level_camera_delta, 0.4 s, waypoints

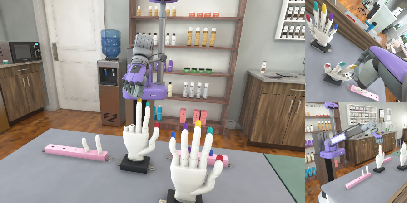R -48 218 659, 3 100 6, -30 6 -95, 0, tips 18 40 103, 20 52 102, 7 32 70, -8 28 65, -17 31 57. Base. Camera 1317, 1 32 95, 100 -3 0

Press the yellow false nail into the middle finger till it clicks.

R500508500500500500500t503519486i504482485m500500500r500500499l501500501
